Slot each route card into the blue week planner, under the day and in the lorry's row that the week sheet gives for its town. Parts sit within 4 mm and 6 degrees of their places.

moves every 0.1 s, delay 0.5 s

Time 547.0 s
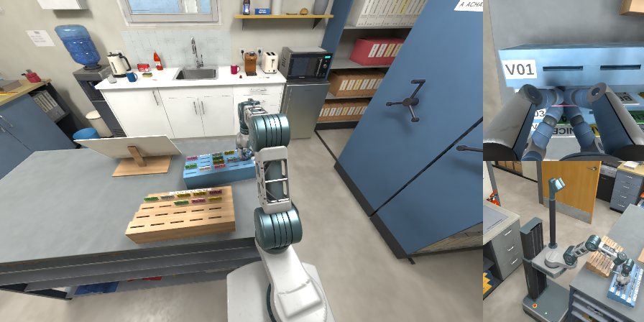C544 R506648412500600500416500555004t500489658i512500657m500512658r488500658e519564343

R483472485500501500500
R472478474i499500500
R464488466499501500500
R460496463499501500500e479490472
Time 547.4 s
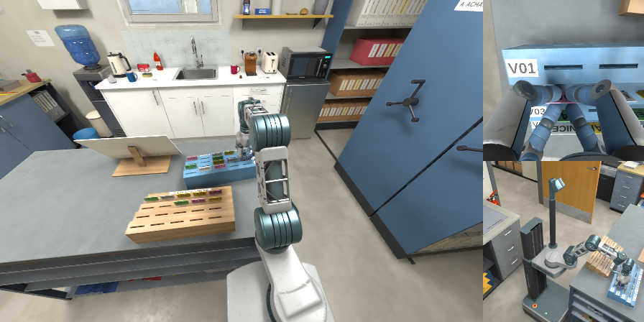C544 R506645412500600500416500555020t500480657i521500657m500519658r480500658e519563342

R460502462499502500500e479491472
R459504462e482492473
R460504462500501499500e484494475
R460505462500501500500
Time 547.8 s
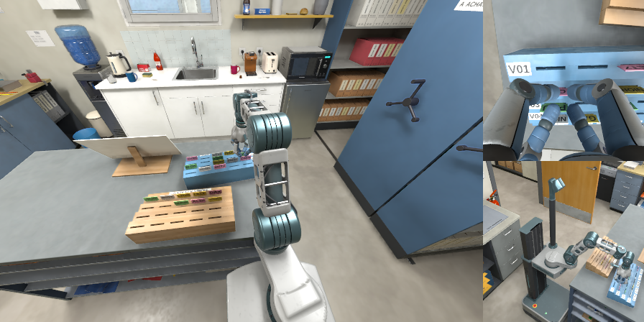C544 R498635404500600501417499556021t500480658i520500658m500520658r480500658e515558333

R459505461500502500500
R459505462
R459505462499501500500
R459505462499501500500
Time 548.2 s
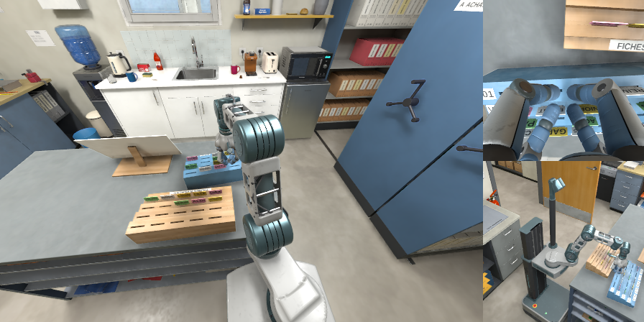C544 R481636388500600500418500558021t500480658i520500658m500520658r480500658e507555322

R460505462499502500500
R460505462
R462507464500501501500
R464509466
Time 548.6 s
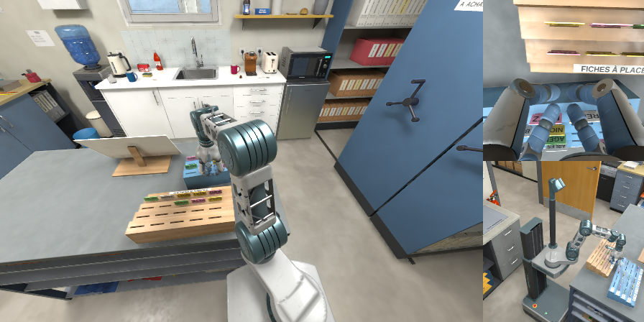C544 R463638372500600501419500559021t500480658i520500658m500520658r480500658e500553313

R471510473
R482510483500500500500
R492508493
R498504498
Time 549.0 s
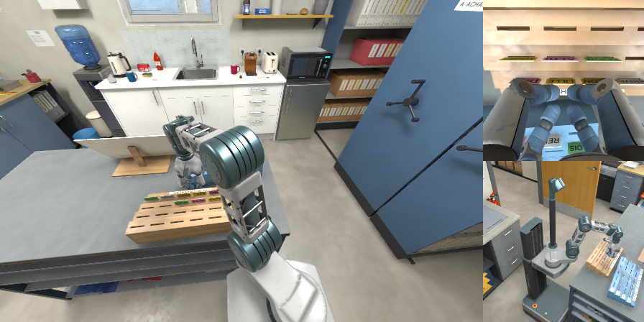C544 R447640356501600500421500561021t500480658i520500658m500520658r480500658e493553306

hold
hold
hold
R500500500
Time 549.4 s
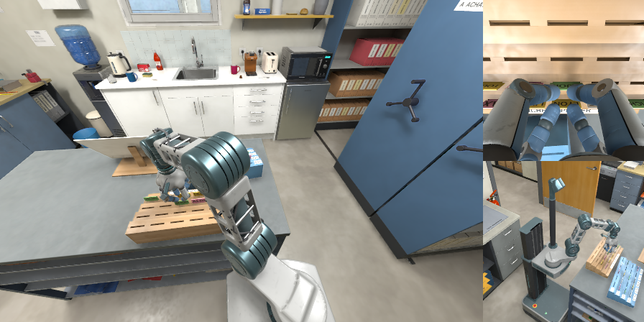C544 R436644347500600500421500562021t500480658i520500658m500520658r480500658e488554304

R500503500
R500508499
R501512499
R501514500
R500512500t500505500i495500500m500495500r505500500
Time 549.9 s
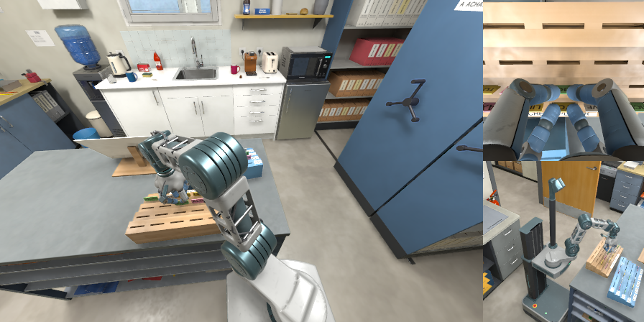C544 R436645346500600500421500561021t500480658i520500658m500520658r480500658e488554304

R500509500
R500505500t500506500i495500500m500495500r505500500
R500503500t500506500i494500500m500495500r505500500
Rt500506500i494500500m500495500r505500500
